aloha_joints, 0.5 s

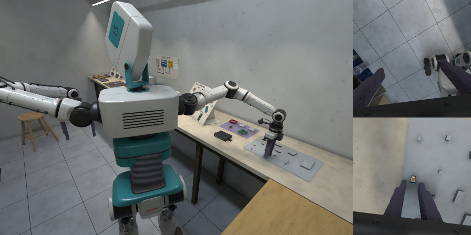R joints 113 70 90 77 76 70 -163, -89 -723 824, -1 -1 -100, 33 -94 0, 27. L joints -6 112 4 139 103 -72 48, 287 326 914, 0 0 -100, 0 -100 0, 128. Torso joints 320. Base. Camera -702 80 1446, 86 -30 -42, -32 -95 2
[-0.096, 1.956, 0.066, 2.419, 1.805, -1.262, 0.844, 1.00, 1.977, 1.216, 1.579, 1.339, 1.333, 1.217, -2.854, 0.21, 0.320, 0.000, 0.000, 0.000]

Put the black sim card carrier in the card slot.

[-0.097, 1.956, 0.067, 2.419, 1.805, -1.262, 0.844, 1.00, 1.979, 1.224, 1.608, 1.339, 1.325, 1.185, -2.854, 0.16, 0.320, 0.000, 0.000, 0.000]
